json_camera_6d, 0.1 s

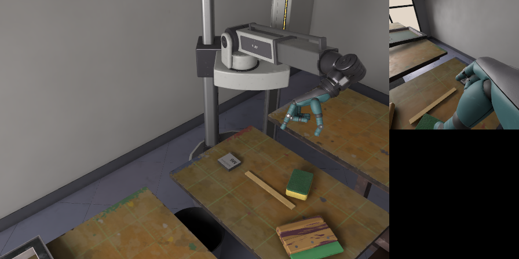R 316 -2 1175, -18 98 2, -94 -17 30, 54, tips 15 -3 122, 15 97 120, 7 36 87, -9 31 78, -18 32 70. Camera 1864, -5 -78 -62
{"arm": {"position": [0.316, -0.002, 1.175], "rotation": [-0.296, -0.038, -0.954, -0.939, -0.173, 0.298], "gripper": 0.054, "thumb": [0.015, -0.003, 0.122], "index": [0.015, 0.097, 0.120], "middle": [0.007, 0.036, 0.087], "ring": [-0.009, 0.031, 0.078], "little": [-0.018, 0.032, 0.070]}}

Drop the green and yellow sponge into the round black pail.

{"arm": {"position": [0.327, 0.048, 1.193], "rotation": [-0.320, -0.041, -0.947, -0.929, -0.183, 0.321], "gripper": 0.055, "thumb": [0.015, -0.003, 0.122], "index": [0.015, 0.098, 0.120], "middle": [0.007, 0.036, 0.087], "ring": [-0.009, 0.031, 0.077], "little": [-0.017, 0.032, 0.071]}}
